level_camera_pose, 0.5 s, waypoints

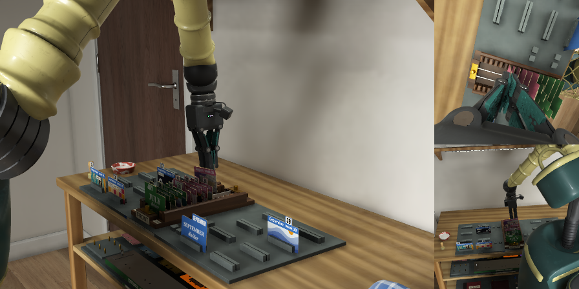R -30 404 1484, 6 99 -8, -82 0 -57, 0. Camera 541, 0 24 97, 100 2 0
R493601621506599492418500443000

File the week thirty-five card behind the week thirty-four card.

R493606621506600492418500443000
